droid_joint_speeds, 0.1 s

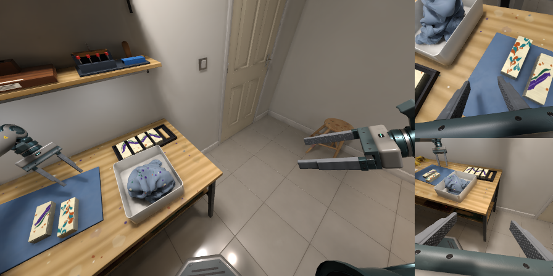R joints -2 57 44 139 -72 91 -1, 394 -345 348, 47 63 -62, 74 -67 -12, 128. L joints 67 61 -73 46 -71 102 -133, 544 593 99, -24 -49 -84, -89 46 -1, 66. Torso joints 745. Base. Camera 137 -7 676, 73 -7 -68, -10 -100 0

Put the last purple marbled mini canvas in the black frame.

[0.00, 0.00, 0.00, 0.00, 0.00, 0.00, 0.00, 0.00, 0.00, 0.12, -0.19, 0.21, -0.40, 0.27, -1.01, 0.48, 0.000, 0.000, 0.000, 0.00]
